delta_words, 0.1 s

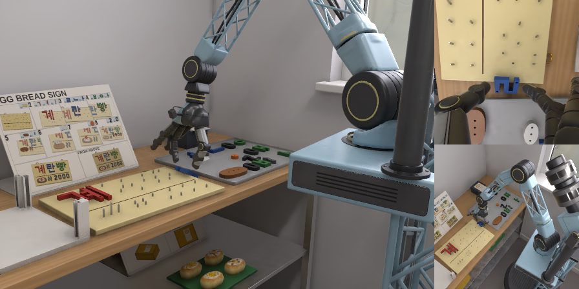R -85 425 1452, -13 98 -14, -73 0 69, 66, tips 0 -46 176, 30 124 157, 0 44 178, -30 124 157. Camera 490, 1 25 97, 100 -3 0

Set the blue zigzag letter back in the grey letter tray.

R right 2 down 6 away 1 tipnear 5 tipleft 4 open 1t500500500i500500500m500500500r500500500
